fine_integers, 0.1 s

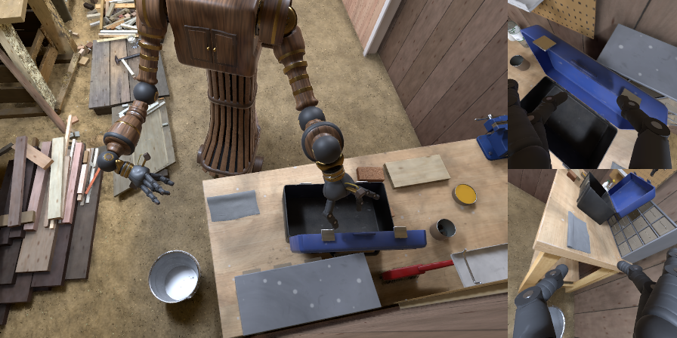R 636 -60 128, 8 94 -34, 68 19 70, 76, tips 0 -47 145, 23 103 129, 0 46 147, -23 103 129. L 686 562 369, 44 49 -75, 74 -68 -2, 75, tips 0 47 145, 23 -102 129, 0 -46 147, -23 -102 129. Camera 1065 326 1323, -44 -6 -90, -21 98 4
63560,-6023,12765,-9180,-21245,-15418,7571,0,-4742,14522,2303,10277,12885,0,4599,14666,-2303,10272,12912,68611,56215,36888,-24713,-10759,-9141,7548,0,4740,14523,2303,-10235,12886,0,-4578,14658,-2303,-10233,12887

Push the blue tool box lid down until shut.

63678,-6282,12741,-9212,-21229,-15431,7634,0,-4781,14520,2303,10285,12877,0,4640,14660,-2303,10295,12906,69931,60321,37641,-22739,-13864,-8907,7625,0,4784,14522,2303,-10214,12925,0,-4552,14639,-2303,-10213,12926
